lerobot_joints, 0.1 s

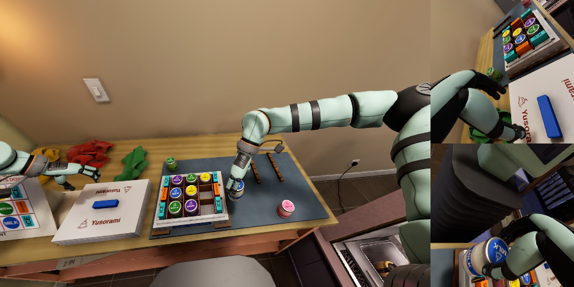R joints 96 60 -97 112 -62 71 74, 335 -106 235, 0 0 -100, -73 68 0, 42, tips 13 12 105, 19 66 105, 3 67 106. L joints 61 97 -79 96 155 -58 -60, 412 412 201, 0 0 -100, -42 91 0, 57, tips 13 -4 104, 18 -74 106, 3 -74 105. Torso joints 331. Base. Camera 101 -8 645, 72 -8 -69, -10 -99 1
{"right_j1.pos": 96.0, "right_j2.pos": 59.9, "right_j3.pos": -97.2, "right_j4.pos": 112.1, "right_j5.pos": -62.3, "right_j6.pos": 70.6, "right_j7.pos": 73.9, "right_grip.pos": 52, "right_thumb_x.pos": 12.9, "right_thumb_y.pos": 12.0, "right_thumb_z.pos": 104.6, "right_index_x.pos": 18.7, "right_index_y.pos": 65.8, "right_index_z.pos": 105.3, "right_middle_x.pos": 3.4, "right_middle_y.pos": 66.5, "right_middle_z.pos": 105.6, "left_j1.pos": 60.6, "left_j2.pos": 97.3, "left_j3.pos": -78.7, "left_j4.pos": 96.1, "left_j5.pos": 155.4, "left_j6.pos": -58.5, "left_j7.pos": -60.3, "left_grip.pos": 71, "left_thumb_x.pos": 13.1, "left_thumb_y.pos": -4.1, "left_thumb_z.pos": 104.5, "left_index_x.pos": 18.1, "left_index_y.pos": -74.0, "left_index_z.pos": 105.5, "left_middle_x.pos": 2.9, "left_middle_y.pos": -73.9, "left_middle_z.pos": 104.8, "t1.pos": 330.6, "forward.pos": 0.0, "left.pos": 0.0, "turn_left.pos": 0.0}

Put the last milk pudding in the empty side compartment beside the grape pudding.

{"right_j1.pos": 97.8, "right_j2.pos": 48.2, "right_j3.pos": -95.9, "right_j4.pos": 104.5, "right_j5.pos": -63.7, "right_j6.pos": 78.4, "right_j7.pos": 63.3, "right_grip.pos": 33, "right_thumb_x.pos": 14.0, "right_thumb_y.pos": 34.0, "right_thumb_z.pos": 99.7, "right_index_x.pos": 17.7, "right_index_y.pos": 51.2, "right_index_z.pos": 102.5, "right_middle_x.pos": 3.9, "right_middle_y.pos": 56.7, "right_middle_z.pos": 103.5, "left_j1.pos": 60.5, "left_j2.pos": 97.4, "left_j3.pos": -78.7, "left_j4.pos": 96.1, "left_j5.pos": 155.5, "left_j6.pos": -58.5, "left_j7.pos": -60.4, "left_grip.pos": 71, "left_thumb_x.pos": 13.1, "left_thumb_y.pos": -4.2, "left_thumb_z.pos": 104.5, "left_index_x.pos": 18.1, "left_index_y.pos": -74.2, "left_index_z.pos": 105.5, "left_middle_x.pos": 3.0, "left_middle_y.pos": -73.7, "left_middle_z.pos": 104.8, "t1.pos": 330.7, "forward.pos": -0.1, "left.pos": 0.1, "turn_left.pos": 0.0}
